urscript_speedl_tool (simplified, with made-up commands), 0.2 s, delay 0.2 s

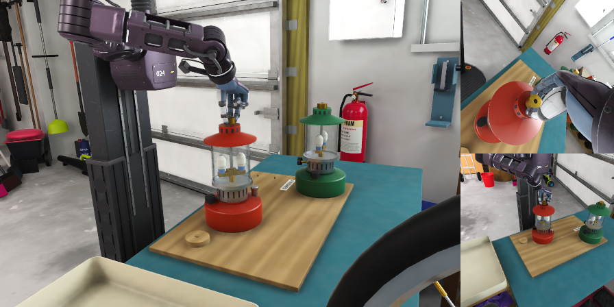R -9 169 900, -1 100 -1, 46 1 89, 23, tips 12 20 105, 20 55 106, 5 56 106, -8 34 55, -18 33 50. Base. Camera 1281, -1 28 96, 100 4 0

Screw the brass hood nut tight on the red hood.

speedl(in_tool([0.002, 0.001, -0.002, 0.01, 0.01, 1.45]), a=5)
rq_move(240)
set_thumb([0.001, 0.012, -0.005])
set_index([0.000, -0.006, -0.002])
set_middle([0.000, -0.009, -0.005])
set_ring([0.000, 0.000, 0.000])
set_little([0.005, 0.003, -0.005])
set_base([0.000, 0.000, 0.00])
